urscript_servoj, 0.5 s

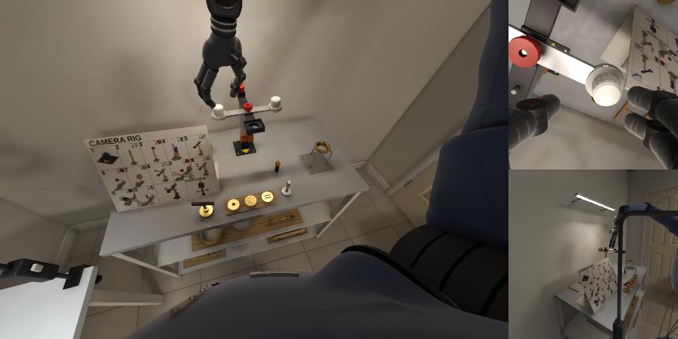R joints 131 30 -109 117 -66 22 63, 679 -33 373, 17 16 -97, -45 89 6, 67, tips 0 -45 176, 15 44 178, -15 44 178. Torso joints 631. Base. Camera 130 -21 660, 61 -13 -78, -22 -98 0
servoj([2.2871, 0.5286, -1.9050, 2.0503, -1.1467, 0.3924, 1.1058])
rq_move(143)
set_thumb([0.000, -0.045, 0.176])
set_index([0.015, 0.044, 0.178])
set_middle([-0.015, 0.044, 0.178])
set_torso([0.631])
set_base([0.000, 0.000, 0.0000])

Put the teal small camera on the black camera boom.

servoj([2.3819, 0.5308, -2.0652, 1.8698, -1.2538, 0.5895, 1.2708])
rq_move(142)
set_thumb([0.000, -0.046, 0.176])
set_index([0.015, 0.045, 0.178])
set_middle([-0.015, 0.045, 0.178])
set_base([0.000, 0.000, -0.0001])
